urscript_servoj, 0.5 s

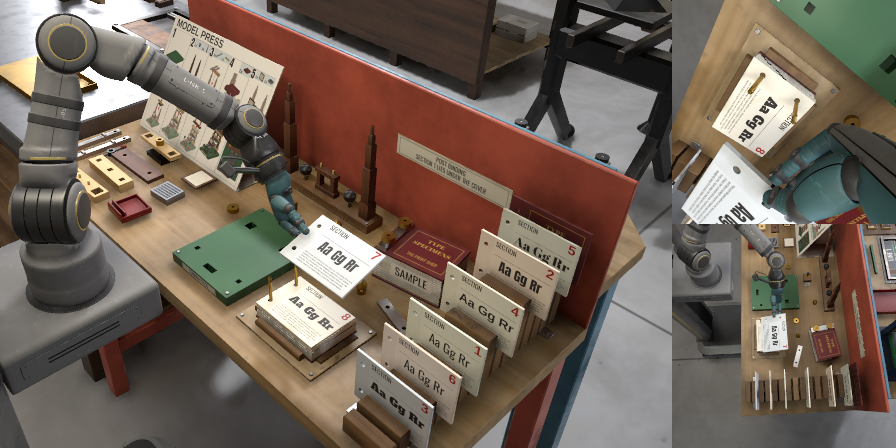R joints -46 27 -68 120 -33 38 -68, 378 -257 1053, -13 -99 -11, 21 8 -97, 0, tips 13 33 104, 17 44 105, 1 44 104. Torso joints 593. Base. Camera -235 -948 1765, 56 57 -60, 72 -69 3
servoj([-0.8017, 0.4746, -1.1805, 2.0890, -0.5826, 0.6594, -1.1803])
rq_move(255)
set_thumb([0.013, 0.033, 0.104])
set_index([0.017, 0.044, 0.105])
set_middle([0.001, 0.044, 0.104])
set_torso([0.593])
set_base([0.000, 0.000, 0.0000])

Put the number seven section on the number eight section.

servoj([-0.7266, 0.6249, -0.9960, 2.1061, -0.4987, 0.7598, -1.2153])
set_thumb([0.017, 0.066, 0.085])
set_index([0.016, 0.021, 0.092])
set_middle([0.004, 0.034, 0.099])
set_base([0.000, 0.000, 0.0001])
